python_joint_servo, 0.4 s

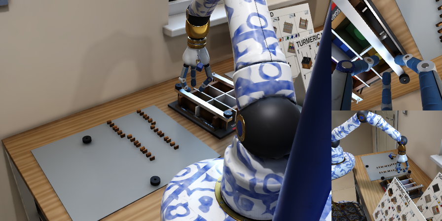R joints 40 46 3 83 -3 52 -52, 486 -338 113, 0 -1 -100, 96 28 0, 34, tips 0 -25 146, 22 12 146, -21 12 146. Torso joints 507. Base. Camera -131 470 662, 57 -62 -54, -73 -68 1
arm.servo_j([0.698, 0.799, 0.049, 1.440, -0.055, 0.901, -0.913])
arm.gripper.move(0.034)
arm.move_thumb(0.000, -0.025, 0.146)
arm.move_index(0.022, 0.012, 0.146)
arm.move_middle(-0.021, 0.012, 0.146)
torso.move(0.507)
base.move(0.000, 0.000, 0.000)

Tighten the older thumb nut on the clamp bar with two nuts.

arm.servo_j([0.786, 0.889, 0.249, 1.292, -0.238, 0.985, -1.634])
arm.move_middle(-0.022, 0.012, 0.146)
